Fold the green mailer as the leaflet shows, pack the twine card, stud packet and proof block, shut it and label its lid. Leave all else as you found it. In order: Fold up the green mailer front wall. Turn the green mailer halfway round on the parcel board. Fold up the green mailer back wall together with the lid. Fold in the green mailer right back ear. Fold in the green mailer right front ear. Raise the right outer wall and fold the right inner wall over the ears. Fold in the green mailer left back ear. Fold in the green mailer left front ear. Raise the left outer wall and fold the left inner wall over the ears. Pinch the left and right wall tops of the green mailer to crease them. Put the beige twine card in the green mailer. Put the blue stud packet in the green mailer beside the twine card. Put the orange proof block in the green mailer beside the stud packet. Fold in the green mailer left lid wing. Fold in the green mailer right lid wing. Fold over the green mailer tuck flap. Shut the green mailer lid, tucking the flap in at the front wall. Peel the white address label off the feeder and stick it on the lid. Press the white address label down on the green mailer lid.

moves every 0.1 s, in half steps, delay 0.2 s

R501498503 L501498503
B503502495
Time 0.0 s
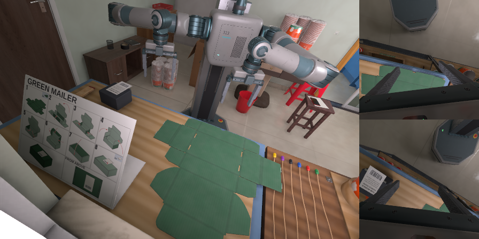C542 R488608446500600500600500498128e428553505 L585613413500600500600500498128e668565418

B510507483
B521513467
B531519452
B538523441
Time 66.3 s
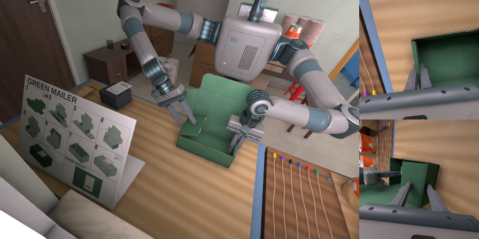C542 R528624378558578476428562531054e453537465 L577640359500600499408501539009e662582358

R505524497522500555500e585458409
R503528499522500555500e583478411
R500536500521500553500e578502411
R497544501520500550500e571524415
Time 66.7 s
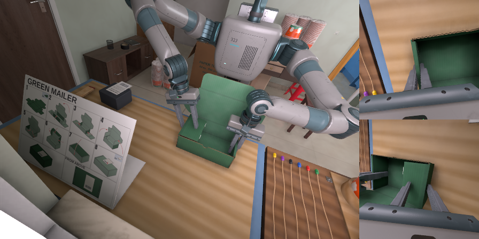C542 R529627378530595488413532537054e466523451 L577641359500600499408500539009e662583358

R492552504515500540500e555532431
R486554506510500528500e539532449
R485540508
R488522505
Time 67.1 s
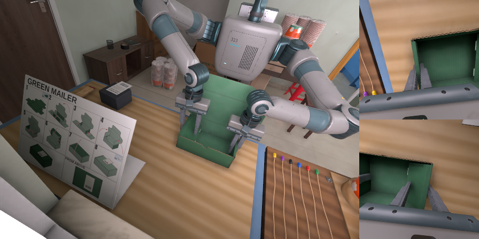C542 R529634378505600498408505539054e478524438 L577640359499600499408500539009e662583358

hold
hold
hold
R492500506500500500460
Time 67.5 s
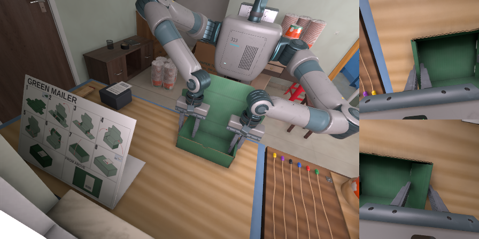C542 R527638378501600500408501539054e480526435 L577640359499600499408500539009e662583358

R487500508500500500460e486518506
R480498510500500500460e478524510
R485498508500500500490e476526511
R490500505501500503491e486520504
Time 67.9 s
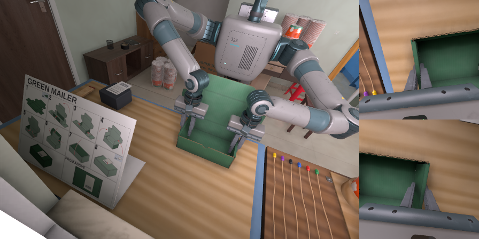C542 R525638379501600500408501539022e479527436 L577640359500600499408500539009e662583358

R494500505501500503492
R497498503501500503484
R501498503500500500500
hold
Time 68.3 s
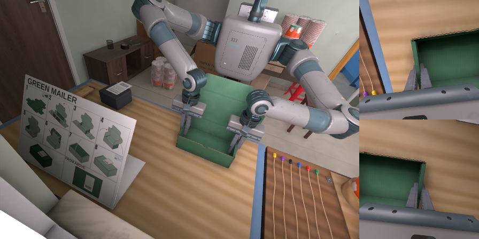C542 R524638380500600500408500539009e476529438 L577640359500600499408500539009e662583358

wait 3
R499510502
R497520503
R497532503
R497542503
